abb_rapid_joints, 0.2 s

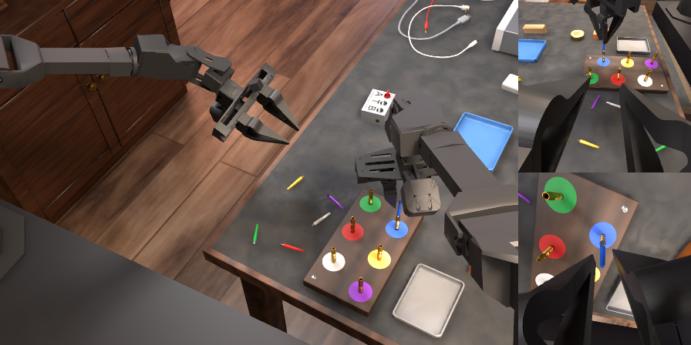R joints 35 26 84 0 71 -176, 438 -201 96, -2 -1 -100, 52 -86 0, 17. L joints 36 31 82 73 49 68, 442 4 172, -2 -88 -47, -97 14 -22, 28. Camera -136 -346 853, 53 39 -75, 48 -87 -11
T_ROB_R: MoveAbsJ [35.4,26.4,83.7,0.0,71.1,-175.7], vmax, fine, tool0;
T_ROB_R: g_MoveTo 17.4;
T_ROB_L: MoveAbsJ [36.5,31.0,82.5,72.6,49.3,67.9], vmax, fine, tool0;
T_ROB_L: g_MoveTo 28.1;

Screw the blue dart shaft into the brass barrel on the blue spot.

T_ROB_R: MoveAbsJ [35.5,26.4,83.7,0.1,71.1,-175.7], vmax, fine, tool0;
T_ROB_R: g_MoveTo 0.0;
